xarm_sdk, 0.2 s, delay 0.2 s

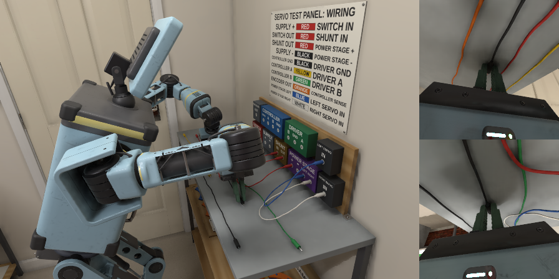R 445 -136 15, 0 -43 -90, 100 -1 0, 11. L 454 315 15, 1 42 -91, -100 0 -1, 11. Base. Camera 185 -853 594, 20 89 -41, 96 -26 -7
right.set_servo_cartesian([444.6, -136.4, 15.2, 180.0, 25.7, 89.6])
right.set_gripper_position(82)
left.set_servo_cartesian([454.4, 314.5, 15.2, -179.5, 25.0, -89.5])
left.set_gripper_position(86)
base.move(0.0, 0.0, 0.0)

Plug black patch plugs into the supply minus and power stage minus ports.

right.set_servo_cartesian([443.9, -134.8, 22.7, 180.1, 25.7, 89.7])
right.set_gripper_position(1)
left.set_servo_cartesian([454.0, 313.0, 22.7, -179.5, 24.9, -89.5])
left.set_gripper_position(1)
base.move(0.2, 0.0, 0.0)
